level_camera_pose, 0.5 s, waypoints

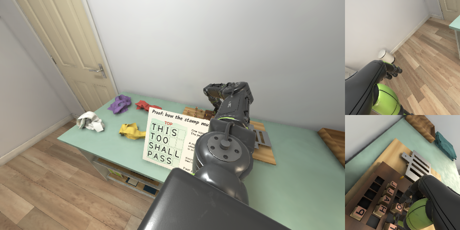R 338 547 628, 0 100 -1, 92 0 -39, 10, tips 15 29 124, 15 65 125, 7 42 72, -10 39 64, -21 38 58. L -571 241 -69, 0 100 0, 87 0 -50, 96, tips 15 12 123, 21 -106 124, 4 -106 125, -13 -107 122, -28 -104 102. Base. Head -60 40. Camera 615, 0 65 76, 100 0 0
R584637407500600499592500461010t500500500i500500500m500500500r500500500l500500500 L357560233500600500587500450096t500500500i500500500m500500500r500500500l500500500 B500500500 E500500

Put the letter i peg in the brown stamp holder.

R581630411495600495600505493010i499499500m500501501r500501502l500500501 E501500
